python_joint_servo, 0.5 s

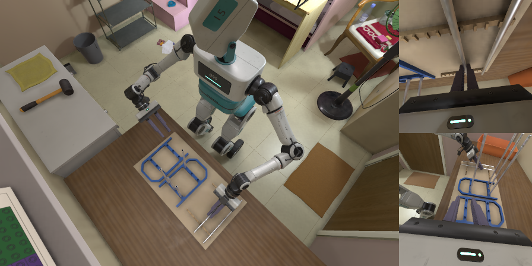R joints 41 32 -26 104 -90 85 -41, 465 -51 173, 3 81 -59, 100 -4 0, 34. L joints 21 59 -28 99 -137 46 26, 598 395 29, 73 -5 -68, 7 100 0, 8. Torso joints 278. Base. Camera 697 390 1162, -32 -28 -91, -67 75 1
right.servo_j([0.713, 0.558, -0.461, 1.811, -1.563, 1.477, -0.723])
right.gripper.move(0.034)
left.servo_j([0.363, 1.038, -0.496, 1.730, -2.391, 0.810, 0.447])
left.gripper.move(0.008)
torso.move(0.278)
base.move(0.000, 0.000, 0.000)

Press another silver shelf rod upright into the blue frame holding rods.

left.servo_j([0.407, 1.026, -0.385, 1.964, -2.362, 1.096, 0.798])
left.gripper.move(0.000)
